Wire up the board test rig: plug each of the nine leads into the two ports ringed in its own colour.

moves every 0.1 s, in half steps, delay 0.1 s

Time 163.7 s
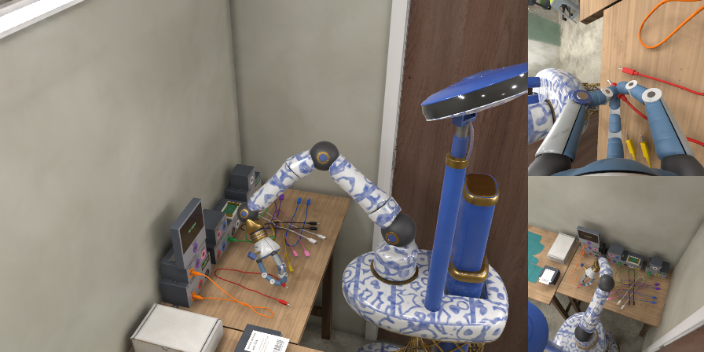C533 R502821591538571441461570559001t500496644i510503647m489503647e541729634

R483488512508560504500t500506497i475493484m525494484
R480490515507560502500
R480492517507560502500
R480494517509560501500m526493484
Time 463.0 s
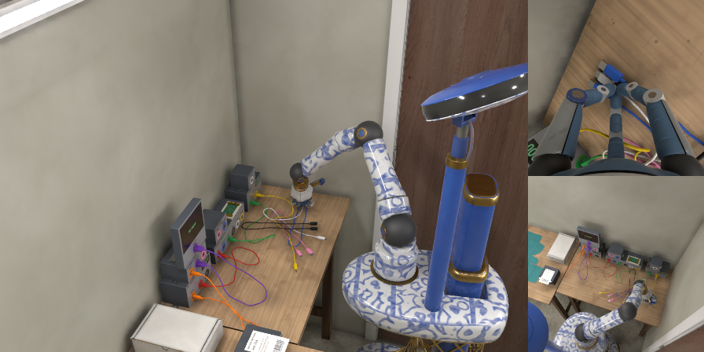C533 R530833718509588546483547413001t500491645i508504645m493504645e582727664

hold
Ri501501501
Ri501501501
hold
R502500499i501502501m498501501
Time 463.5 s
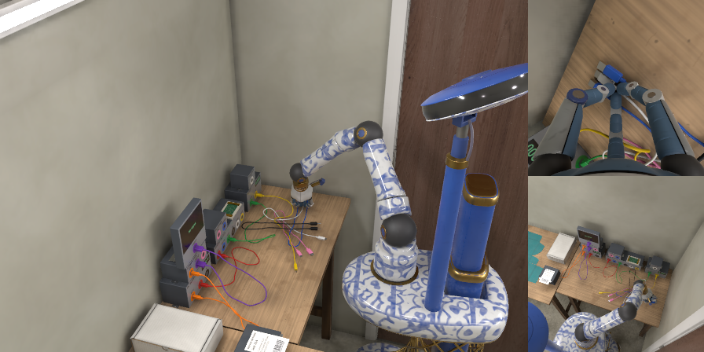C533 R530834718509588546483547413005t500489646i509505646m491505646e582727664

R504500499t500495500i505504501m494504501
R508498499t500490500i512508500m488507500
R513498502t500485500i519512500m482511499
R517498507t500485500i522514499m479513499
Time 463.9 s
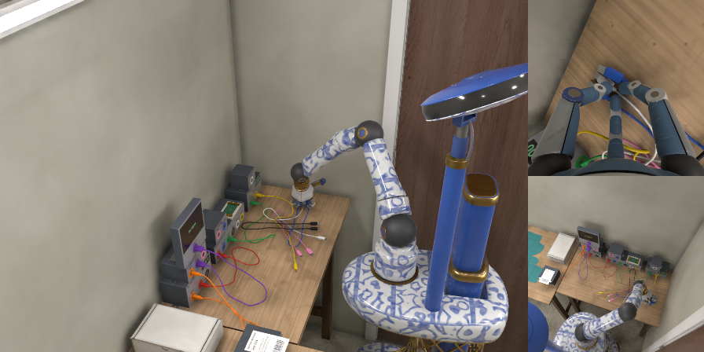C533 R531833717509588546483547413017t500483646i514508646m485508646e582726663

R516500510i519512499m481512499
R516500512i515510500m486509499
R516502512i511507501m491507500
R519502513i507505502m495504501
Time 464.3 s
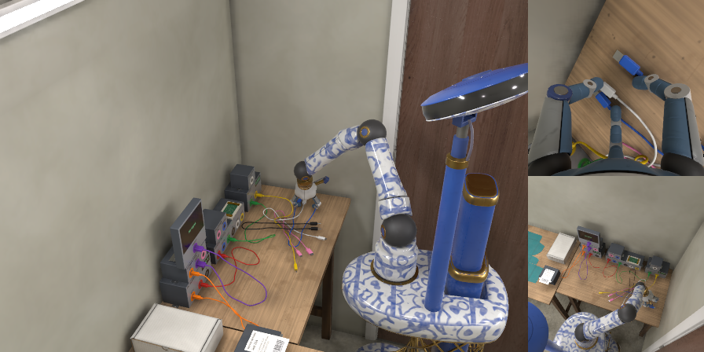C533 R534832719509588546483547413053t500470646i531518644m467519644e584725663

R519504515i504503502m499501502e515504508
R519504515i502501503m502500503
R519504515i501500503m505498503
R517504514i500499503m506498502
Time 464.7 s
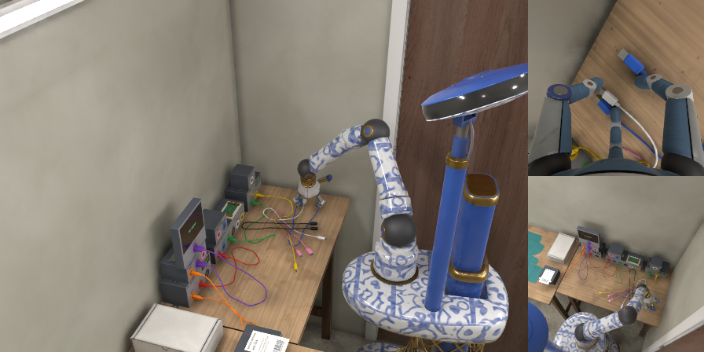C533 R538832722509588546483547413056t500470646i532520645m465520646e587725664

R516504512i499499503m507498502
R516504510i499498502m507498501
R511502509i499498502m507498500
R506498506
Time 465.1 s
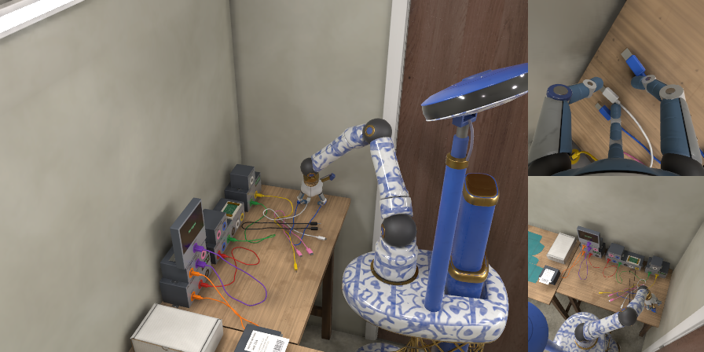C533 R541832723509588546483547413048t500470646i528517647m471516648e589725663

R503490503i500499501m504499499
R500480500m501499499
R496474495504502499500t500504500i493496498m505496499
R489476487512506498500i491496498
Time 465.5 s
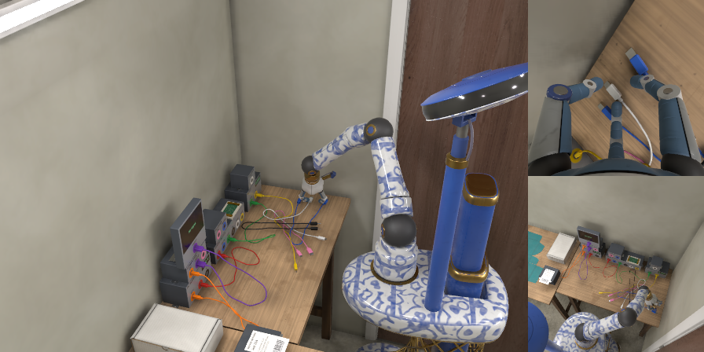C533 R541829724509588546483547414044t500470646i528516648m476515647e590724663

R483480478518510496500t500505500
R479480475522510495500t500505500
R483484478519510494500t500503499i496497498m504498499
R489490487513506496500t500501500i499499500m500500501
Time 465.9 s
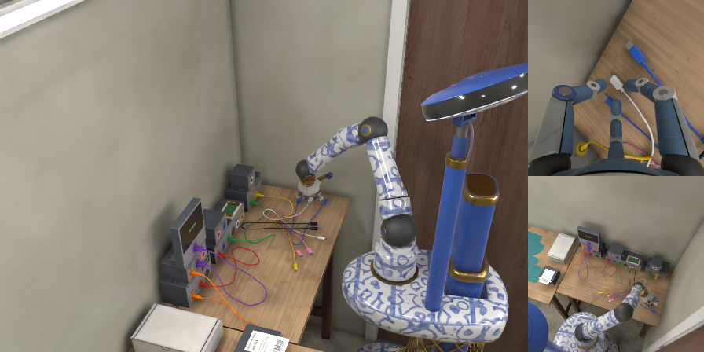C533 R538825720514581556479558421031t500476646i520512647m480512646e584720658

R496496493t500501500i498498500m501499500
Rt500504499i496497498m504497498
Rt500501500i501501500m500499500
Ri502501501m499500501
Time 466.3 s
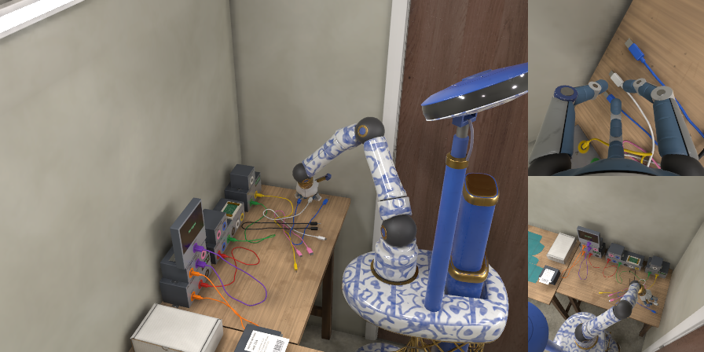C533 R537824719517579559479562424024t500479646i517509645m483510645e581720656

Rt500498501
hold
hold
R502508512496506501500i499499499m502499499
R503516522490510503500t500504499i494497498m506497498
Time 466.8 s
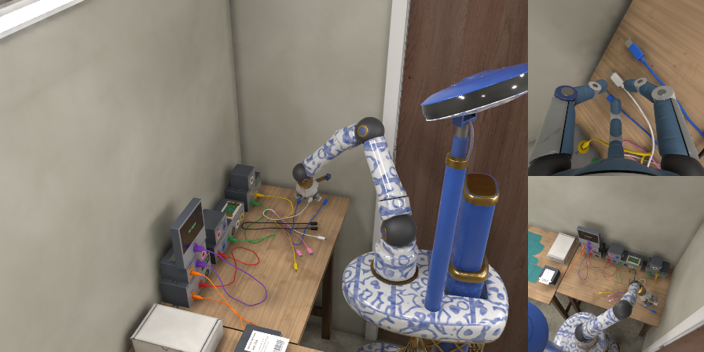C533 R537824719517579559479561424029t500478646i519511647m481511647e581720656

R503520529489512504500t500502500i498499500m502499500e508528531
R503518529489510504500t500502499i497499499m503499499
R505518528490510503500t500503499i496498498m504498498
R504518526490510503500t500500501i501501500m499501500
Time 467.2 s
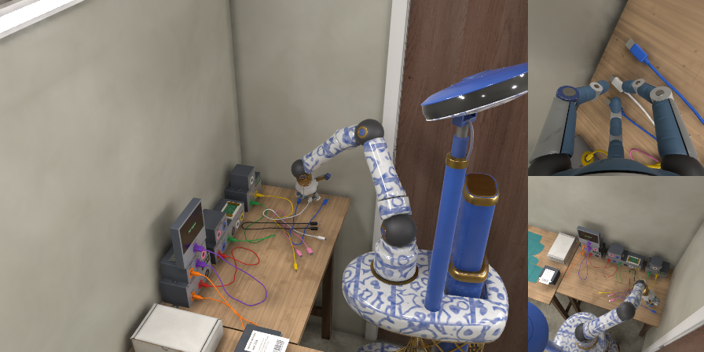C533 R538827724519583552472555422022t500480646i516509646m484509646e582725662

R504518518493508504500i502501501m498501501
R505518509495502504500
R505514503
R504508499500500500500
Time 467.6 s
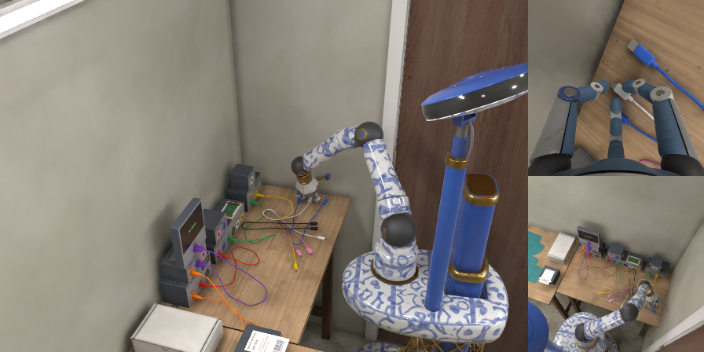C533 R539831727520587546466550420023t500480647i517510646m484509646e583729666

R505506496505502496500
R506504494511504494500t500502499i499499500m501500500
R506502492517504493500t500504499i497498499m503498499
R504502492520506491500t500506498i495497498m506497498
